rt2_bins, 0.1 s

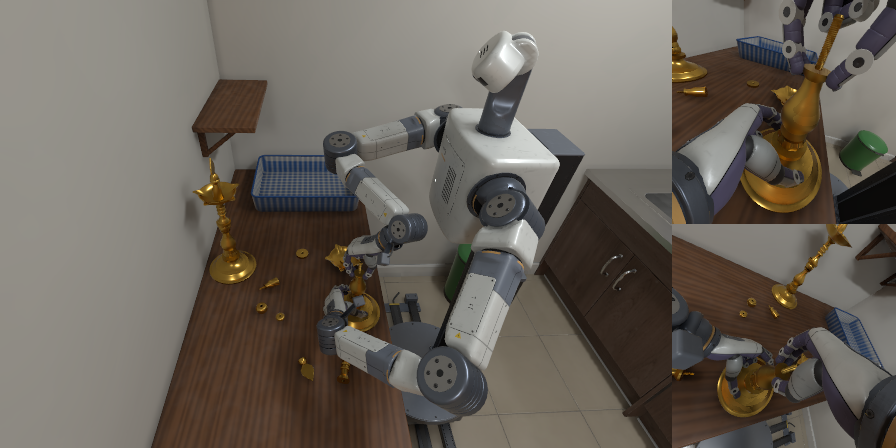R 350 104 980, 0 1 -100, 86 -51 -1, 22, tips 15 27 124, 24 62 125, 5 65 126, -10 43 56, -22 42 51. L 351 104 850, -63 -44 -64, -50 86 -9, 78, tips 15 0 124, 24 -93 126, 6 -93 126, -10 -40 66, -21 -39 60. Base. Camera 476 770 1721, -6 -76 -64, -100 5 4

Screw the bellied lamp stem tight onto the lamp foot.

0 128 127 129 128 128 135 234 129 124 129 128 129 128 128 131 130 128 128 128 128 128 128 128 128 128 128 128 128 72 128 128 128 128 128 128 128 128 128 128 128 128 128 128 128 128 128 128
